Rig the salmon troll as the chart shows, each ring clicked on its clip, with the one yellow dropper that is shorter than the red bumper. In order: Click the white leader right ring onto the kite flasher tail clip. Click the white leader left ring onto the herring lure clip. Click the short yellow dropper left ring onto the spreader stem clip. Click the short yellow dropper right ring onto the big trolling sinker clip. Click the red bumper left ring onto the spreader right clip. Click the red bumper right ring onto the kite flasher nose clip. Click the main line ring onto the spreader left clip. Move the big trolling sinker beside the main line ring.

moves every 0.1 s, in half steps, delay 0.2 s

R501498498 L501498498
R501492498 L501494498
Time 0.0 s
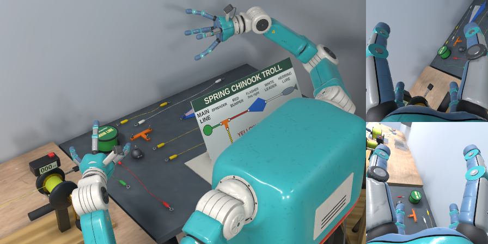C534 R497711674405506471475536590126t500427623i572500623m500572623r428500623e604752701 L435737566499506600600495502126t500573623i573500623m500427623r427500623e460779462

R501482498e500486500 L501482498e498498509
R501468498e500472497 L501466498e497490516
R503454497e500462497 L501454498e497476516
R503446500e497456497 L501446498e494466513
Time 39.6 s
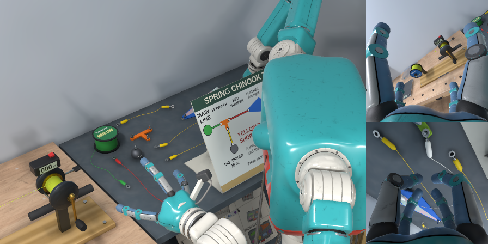C534 R546793713491597521424507435025t500481623i519500622m500519623r481500623e590680701 L473705486436506577576495564126t500573623i573500623m500427623r427500623e552754427

R387492484487566530500
R392494485485566529500
R394494486484566528500
R396496485482566527500
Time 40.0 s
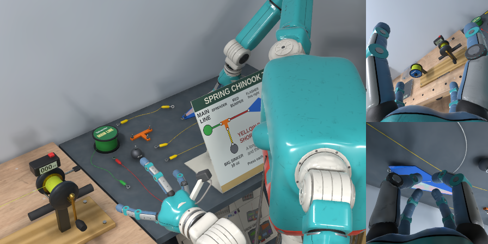C534 R522791710484595526404491475026t500481623i519500623m500520623r481500623e580687707 L473705486436507577576495564126t500573623i573500623m500427623r427500623e552754427

R397498484480566525500
R399498485482566524500
R398498487480566523500
R396498485479566524500
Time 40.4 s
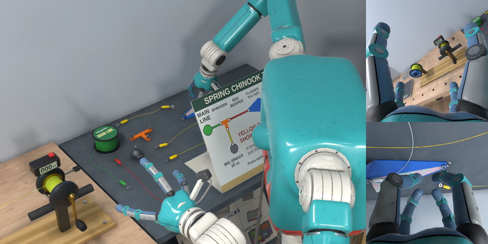C534 R499790707478595523407472525026t500481623i519500623m500520623r481500623e564692710 L473705486436507577576495564126t500573623i573500623m500427623r427500623e552754427

R396498485479566524500e417516487
R395498484478566521500e419518484
R387498484477564520500e420524480
R387504484476564518500e413534472
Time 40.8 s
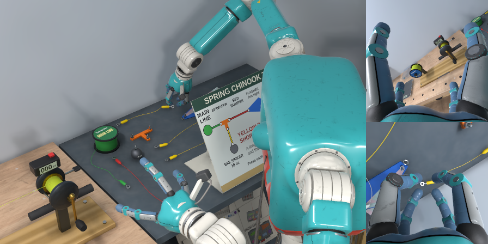C534 R477791704473594520437467570026t500481623i519500623m500520623r481500623e547696709 L473705486436507577576495564126t500573623i573500623m500427623r427500623e552754427

R382506485478564512500e402538460
R386510486480558501500e396542447
R401516486487548491500
R422520491493538486500
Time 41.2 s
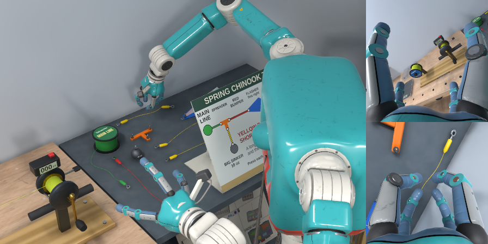C534 R452791700471594518481476595026t500481623i519500623m500520623r481500623e528702702 L473705486436507577576495564126t500573623i573500623m500427623r427500623e552754427

R451530494496530488500
R479536498497522493500
R494524501
hold
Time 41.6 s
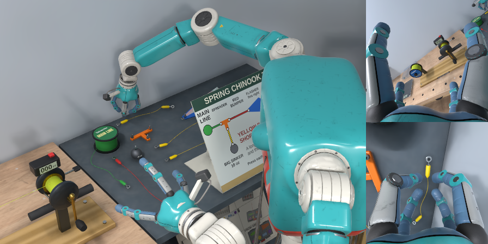C534 R435797697485597517509484598026t500481623i519500623m500520623r481500623e509713688 L472705486436507577576495564126t500573623i573500623m500427623r427500623e552754427

R502498501502500501500
R502496501
R501498503
R498506506
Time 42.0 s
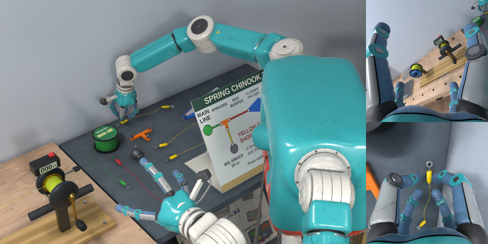C534 R434801697487598517514484598026t500481623i519500623m500520623r481500623e507717686 L473705486436507577576495564126t500573623i573500623m500427623r427500623e551754427

R498518511
R499524512500498500500
R500524510
R498520506
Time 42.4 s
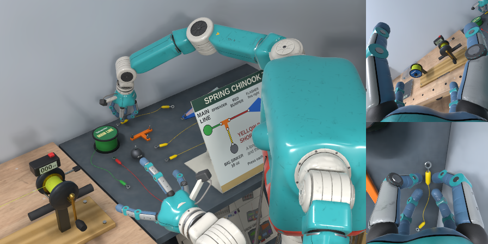C534 R434802699487598518514484598026t500481623i519500623m500520623r481500623e506719685 L473705486436507577576495564126t500573623i573500623m500427623r427500623e551754427

R499516504
R498512503
R499510502
Rt500499501
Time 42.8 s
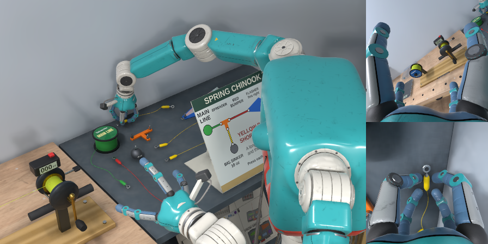C534 R433808700487598517513484598026t500481623i519500623m500520623r481500623e505723683 L473705486436507577576495564126t500573623i573500623m500427623r427500623e551754427

R502506501t500498501r499500501
Rr498500501
Rt500497502
Rt500500501i497500500m500496500r502500501
Rt500503501i496500500m500495500r504500501
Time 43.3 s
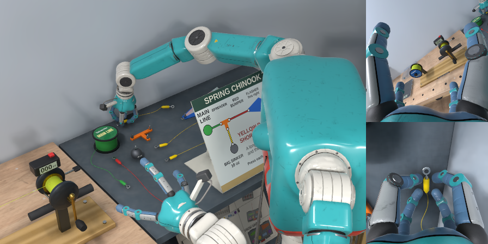C534 R433808700487598517513485598025t500482622i519500623m500520623r481500623e505725682 L473705486436506577576495564126t500573623i573500623m500427623r427500623e551754427

Rt500503501i495500501m500494500
Rt500504500i495500500m500494499r505500500
Rt500504501i495500500m500494500r505500500
Rt500504501i494500500m500495500r505500500
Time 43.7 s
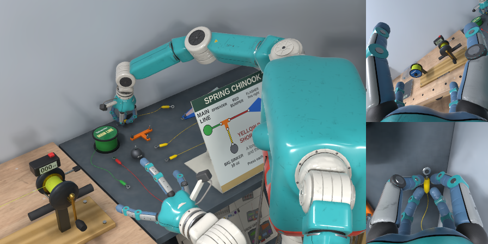C534 R433808700487598517513485598016t500485623i516500624m500515624r485500623e505725682 L473705486436506577576495564126t500573623i573500623m500427623r427500623e551754427

Rt500502499i493500497m500494497r505500498
Rt500504497i490500494m500491494r508500495
hold
Ri493500496m500493496
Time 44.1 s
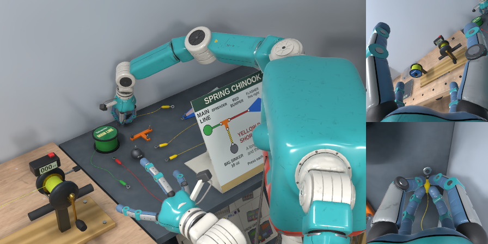C534 R433808700486598517513485598011t500488623i512500624m500512624r488500623e505725682 L473705486436506577576495564126t500573623i573500623m500427623r427500623e551754427

Rt500503498
hold
R503504502
R503502502
R503488502
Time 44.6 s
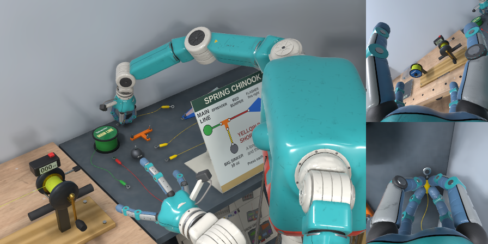C534 R433808700486598517513484598010t500488622i512500623m500512622r488500622e505725682 L473705486436506577576495564126t500573623i573500623m500427623r427500623e551754427

R504472501500500500500
R508448496500496507500t500504498m500492496r508500496
R517432490501494513500t500505498i492500496m500491496r509500496e540428549
R536442479501492520500t500506497i490500495m500489495r510500495
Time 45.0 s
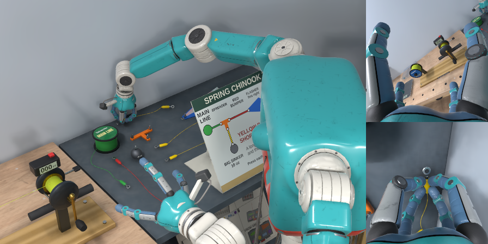C534 R433806700487598517513484598010t500488622i512500623m500512622r488500622e506723684 L473705486436507577576495564126t500573623i573500623m500427623r427500623e551754427

R553464464500490522500t500506497i489500494m499488494r512500494
R566478453499488519500t500507496i488500493m499487492r513500492
R575484442498488503500i487500493m499485492r515500492
R583496435499490487500t500508496i485500491m500484491r515500491
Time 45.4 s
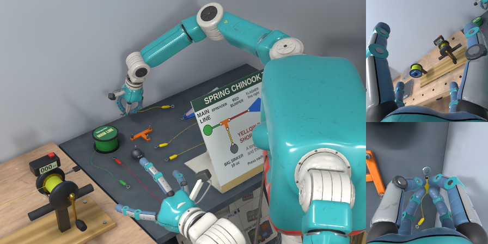C534 R440795696473595517509485598009t500489622i511500622m500511623r488500622e517708695 L473705486436506577576495564126t500573623i573500623m500427623r427500623e552754427

R577506439500492478500t500509495i483500490m500483490r517500490e508482503
R562518450501492477500t500510494i482500489m500482489r518500489
R539530471501494484500t500511494i481500488m500481488r519500488
R519536486501496491500t500512493i480500487m500480487r520500487
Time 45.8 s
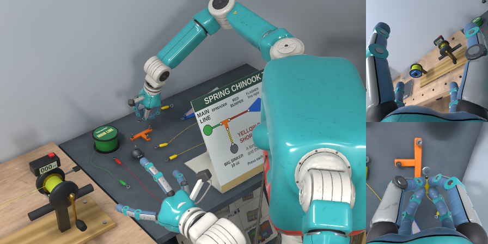C534 R456794684476596515501485599009t500489622i511500622m500511623r488500622e524702700 L473705486436506577576495564126t500573623i573500623m500427623r427500623e552754427

R507524497i479500486m500479486r521500486
Rt500513492i478500485m500478485r522500485
R501498498t500514491i477500484m500477484r523500484
Rt500515491i476500483m500476483r524500483
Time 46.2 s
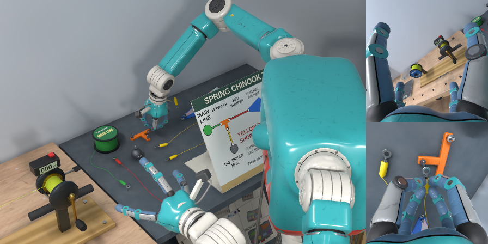C534 R461801680483597516496484599009t500489622i511500622m500511623r488500622e522705699 L473705486436507577576495564126t500573623i573500623m500427623r427500623e552754427

Rt500516490i475500482m500475482r525500482
Rt500516489i474500481m500474480r526500481
Rt500517489i473500480m500473480r527500480
Rt500518488i472500478m500472478r528500479
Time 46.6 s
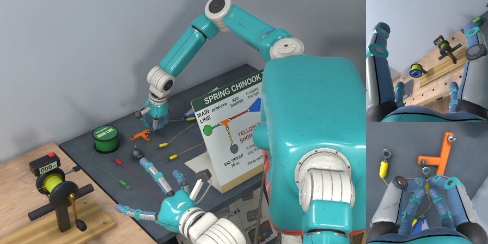C534 R461801679483597515496484599009t500489622i511500622m500511623r488500622e522705699 L473705486436507577576495564126t500573623i573500623m500427623r427500623e552754427

R499498497t500518487i471500477m500471477r529500477
R497498493t500519487i470500476m500470476r530500477
R497500493502500501500t500520486i470500475m500469475r531500475
R498504496t500521485i469500473m500468473r532500474
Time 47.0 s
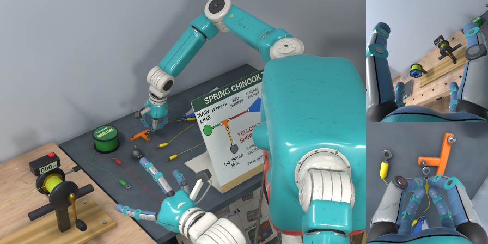C534 R461801679483597515496484599008t500489621i511500622m500511623r489500622e521705699 L473705486436507577576495564126t500573623i573500623m500427623r427500623e552754427

R499506497
R500508500
R500510500
R502512501
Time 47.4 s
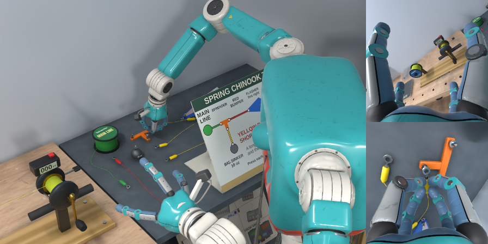C534 R461802678483597516496483599008t500489621i511500622m500511623r489500622e520706698 L473705486436507577576495564126t500573623i573500623m500427623r427500623e552754427

R502508501
hold
hold
R501506498506500494500t500524482i465500468m500465468r535500468
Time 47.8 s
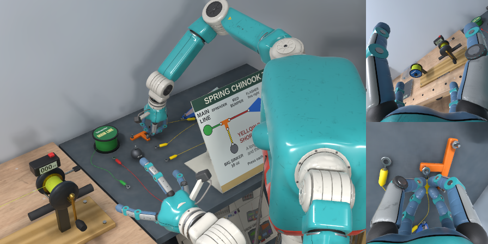C534 R460804678482597516497483599008t500489621i511500622m500511623r489500622e520707697 L473705486436507577576495564126t500573623i573500623m500427623r427500623e552754427

R499510497512500489500t500524481i465500467m500464466r536500467
R499512497515500486500i465500467r536500466
R499514497516500484500
R501516498515500486500
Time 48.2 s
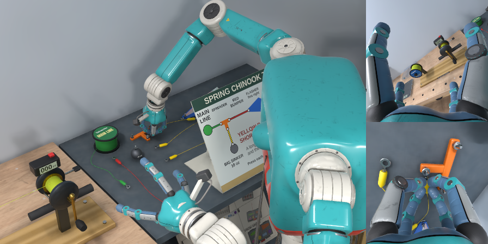C534 R460805678486597521496478598008t500490621i510500622m500511622r488500623e517708696 L473705486436506577576495564126t500573623i573500623m500427623r427500623e552754427

R501514498511500488500
R501516498508500491500
R502516501506500492500
R502516501
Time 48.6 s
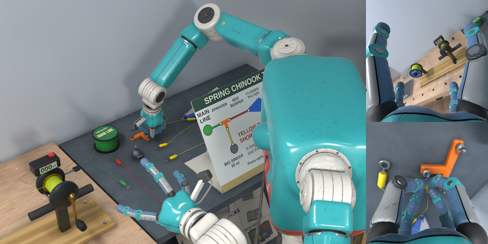C534 R460806678493595529494471595007t500491619i510500621m500511622r488500623e512709692 L473705486436506577576495564126t500573623i573500623m500427623r427500623e552754427

hold
R504508501494500506500
R505502503485500512500
R507492504486498510500
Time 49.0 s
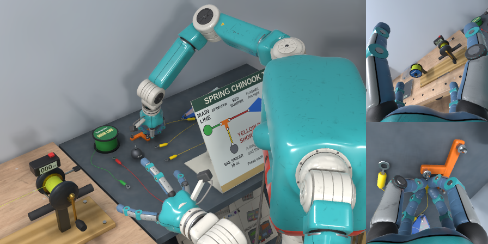C534 R460806678494595530494470595007t500491619i510500621m500511622r488500623e511710691 L473705486436506577576495564126t500573623i573500623m500427623r427500623e552754427

R507482504490498508500
R503482502
hold
hold
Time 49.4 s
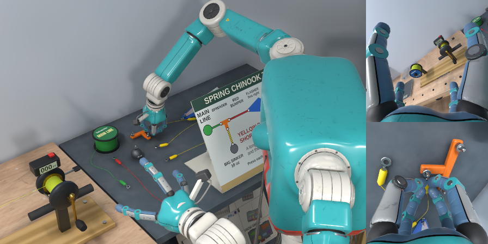C534 R461804678487597520496479598007t500490620i510500622m500511622r488500623e517708696 L473705486436507577576495564126t500573623i573500623m500427623r427500623e552754427

hold
hold
R496498509
R489498519
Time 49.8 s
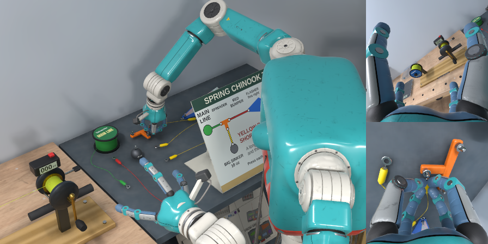C534 R461804678487597520495479598007t500490620i510500622m500511622r488500623e518707696 L473705486436507577576495564126t500573623i573500623m500427623r427500623e552754427

R487498527e495500497
R487498527
R486496524
R489496519
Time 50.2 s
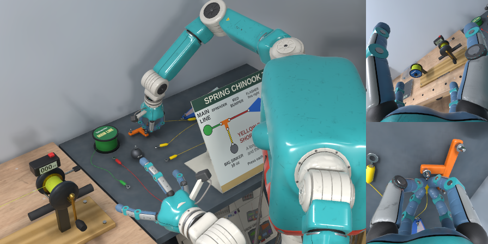C534 R458804683487597520496479598007t500490620i510500622m500511622r488500623e518707696 L473705486436507577576495564126t500573623i573500623m500427623r427500623e552754427

R495496511
hold
R502498501
hold
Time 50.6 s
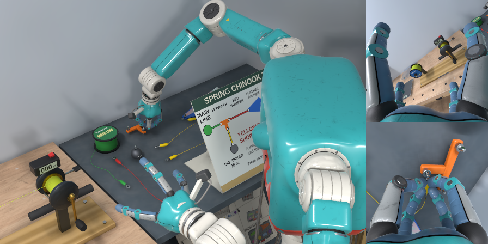C534 R456804686487597520495479598007t500490620i510500622m500511622r488500623e517708696 L473705486436507577576495564126t500573623i573500623m500427623r427500623e552754427

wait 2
R502502501t500519488i471500476m500469475r531500475
R502506501t500516491i475500481m500473480r528500480
Rt500510494i482500487m500480486r520500486
Rt500499500i497500497m500496496r505500496
Rt500491502i509500501m500508500r493500500
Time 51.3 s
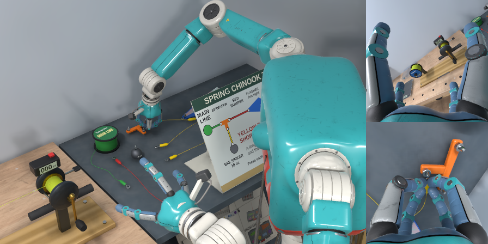C534 R456805686487597520495479598007t500490620i510500622m500511622r488500623e517708696 L473705486436507577576495564126t500573623i573500623m500427623r427500623e552754427

Rt500490503i510500501m500510501r492500501
Rt500490503i511500502m500510502r491500501
Rt500496501i505500501m500505501r496500501
R501498498i501500500m500501500
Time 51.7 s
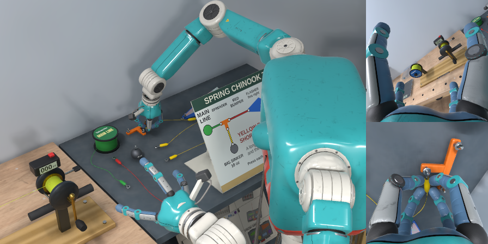C534 R456805686487597520495479598019t500483622i516500622m500516622r484500622e517708696 L473705486436507577576495564126t500573623i573500623m500427623r427500623e552754427

R501494498t500501500
R503480499500498500500
R503462502501492498500
R508456503504476498500
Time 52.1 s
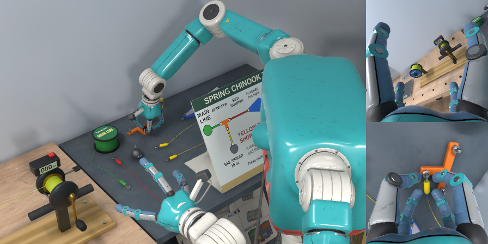C534 R456805686487597520495479598028t500479623i520500623m500520623r480500623e517708696 L473705486436507577576495564126t500573623i573500623m500427623r427500623e552754427

R517456504507458497500
R530464509509444497500
R542474514511436498500e546470524
R546484514511432498500
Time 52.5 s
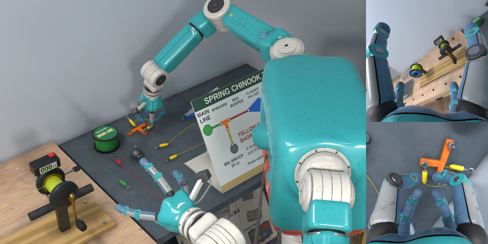C534 R458797686484597520478476595027t500480623i520500623m500520623r480500623e522703698 L473705486436507577576495564126t500573623i573500623m500427623r427500623e552754427

R546488514511430498500
R544494513514432497500
R542496514515432496500
R540496512517432492500
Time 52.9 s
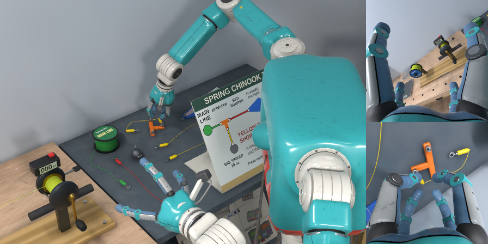C534 R467793689476595519436470571027t500480623i520500623m500520623r480500623e532698704 L473705486436506577576495564126t500573623i573500623m500427623r427500623e552754427

R540496512519434489500
R540498512520436485500
R540498512522436481500e519486503
R538498511523436480500
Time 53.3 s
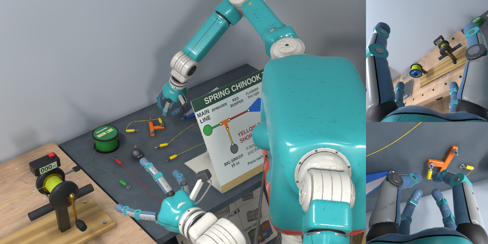C534 R475792692472594517409468527027t500480623i520500623m500520623r480500623e541696707 L473705486436506577576495564126t500573623i573500623m500427623r427500623e552754427

R537498510523438477500
R538500511523440472500
R540502512523440470500
R540504512523442470500
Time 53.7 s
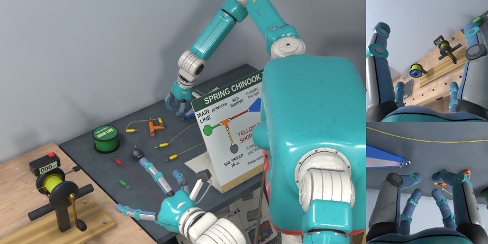C534 R483792695477595521404481477027t500480623i520500623m500520623r480500623e545694708 L473705486436506577576495564126t500573623i573500623m500427623r427500623e552754427

R540508512521444469500
R532516510519448472500
R524524507514456476500
R515526503510466482500
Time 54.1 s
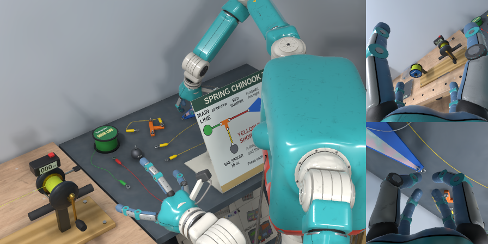C534 R492794698487595529422508438027t500480623i520500623m500520623r480500623e546694708 L473705486436507577576495564126t500573623i573500623m500427623r427500623e552754427

R506524502506474487500
R503514499503484492500
hold
hold
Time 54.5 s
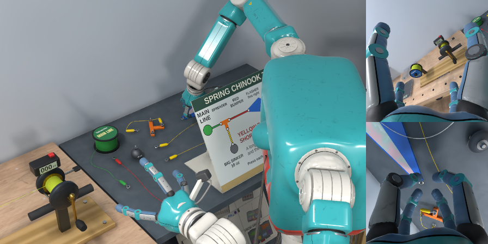C534 R495799699492594534444524421027t500480623i520500623m500520623r480500623e542696707 L473705486436507577576495564126t500573623i573500623m500427623r427500623e552754427

R500498500
R500496500
R498478499
R491458499498502503500
R465452495489502509500
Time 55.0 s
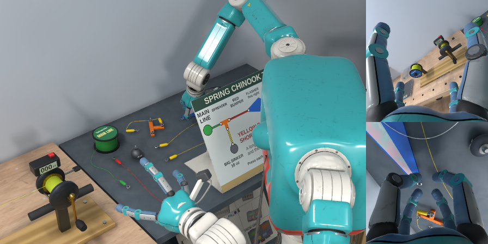C534 R495800699492594534446525419027t500480623i520500623m500520623r480500623e541696707 L473705486436507577576495564126t500573623i573500623m500427623r427500623e552754427

R436460488479500517500
R406472485477500528500
R389484483480502533500
R379494479487506527500
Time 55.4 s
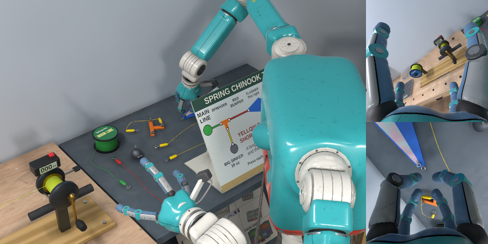C534 R488792697486595526444515418027t500480623i520500623m500520623r480500623e545693707 L473705486436506577576495564126t500573623i573500623m500427623r427500623e552754427

R378498478490508515500
R383500481486508495500
R390504484480508479500
R411510486477506473500
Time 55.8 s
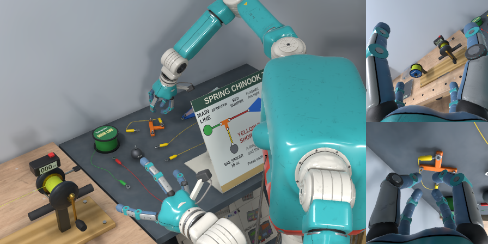C534 R462790693470594516440495420027t500480623i520500623m500520623r480500623e533696704 L473705486436507577576495564126t500573623i573500623m500427623r427500623e552754427

R436516491476504472500
R453522495476504472500
R472532495479502478500
R487536498486502485500
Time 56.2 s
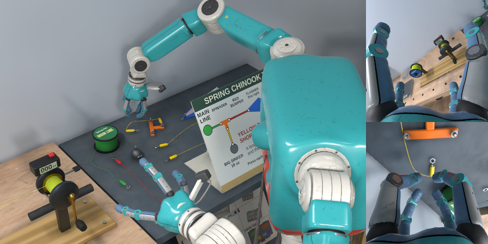C534 R443793689488599502436494424027t500480623i520500623m500520623r480500623e514706693 L473705486436507577576495564126t500573623i573500623m500427623r427500623e552754427

R498524503493502493500
hold
hold
R502496501
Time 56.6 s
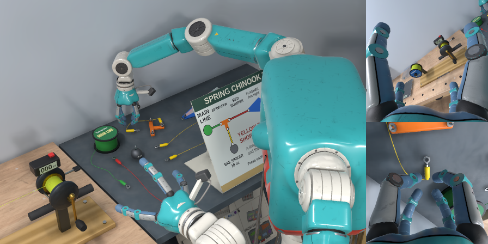C534 R439800688501599490434493425027t500480623i520500623m500520623r480500623e505718684 L473705486436507577576495564126t500573623i573500623m500427623r427500623e552754427

hold
hold
R508508498502500501500
R518520495503498502500
R518526495506498502500
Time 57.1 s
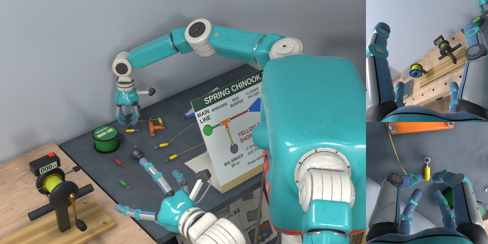C534 R439800688501599490434493425027t500480623i520500623m500520623r480500623e505718684 L473705486436507577576495564126t500573623i573500623m500427623r427500623e552754427

R509526497507498500500
R502522497507498500500
R499518497504498501500
R498512499
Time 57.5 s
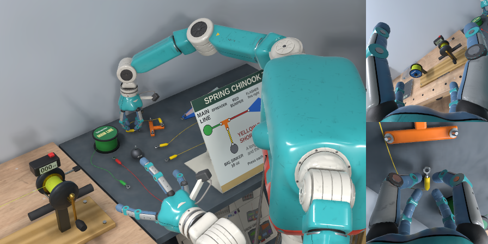C534 R442805687500600494435496424027t500480623i520500623m500520623r480500623e507719685 L473705486436507577576495564126t500573623i573500623m500427623r427500623e552754427

R496506499
hold
hold
hold
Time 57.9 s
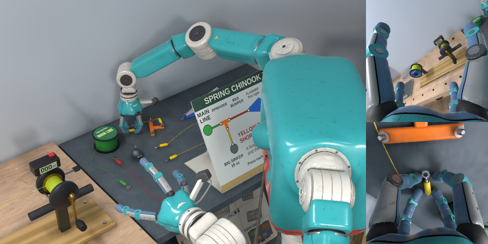C534 R441808687500600496435497424027t500480623i520500623m500520623r480500623e505721684 L473705486436506577576495564126t500573623i573500623m500427623r427500623e552754427

hold
hold
R496502499t500503500i497500500m500497500r503500500
R491502499t500505500i495500500m500496500r505500500
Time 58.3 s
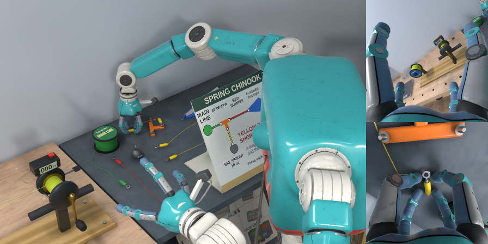C534 R441809687500600496435497424027t500480623i520500623m500520623r480500623e505722683 L473705486436506577576495564126t500573623i573500623m500427623r427500623e552754427

R492500497500500500500t500505500m500496500
Rt500505500i495500500m500495500r505500500
Rt500505500i495500500m500495500r505500500
Rt500505500i495500500m500497500r505500500
